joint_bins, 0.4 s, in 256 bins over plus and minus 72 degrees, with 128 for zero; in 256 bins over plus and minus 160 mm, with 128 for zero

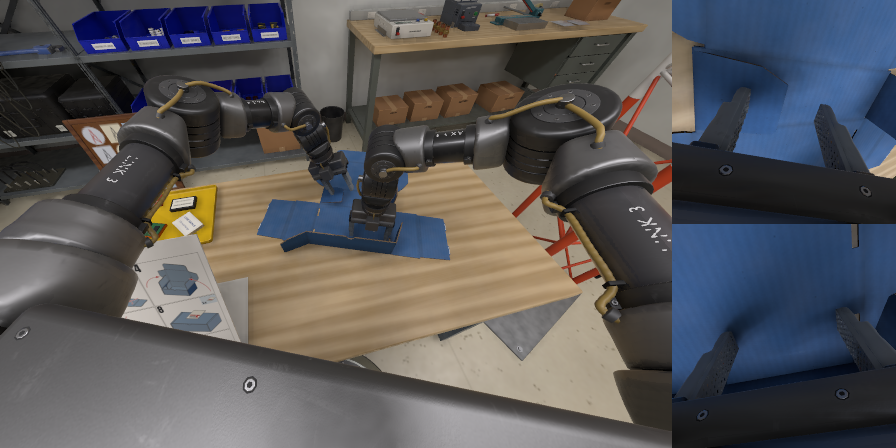R joints 96 0 -114 88 -67 6 -3, 503 -18 15, 1 0 -100, 2 -100 0, 90. L joints 92 14 -112 62 -50 26 -32, 649 89 39, 1 -42 -91, 2 -91 42, 60. Torso joints 675. Base. Head 10 54. Camera 118 12 563, 59 10 -80, 17 -98 0

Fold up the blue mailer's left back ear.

129 128 129 129 127 129 128 211 140 123 115 130 119 131 132 106 124 128 128 128 128 128
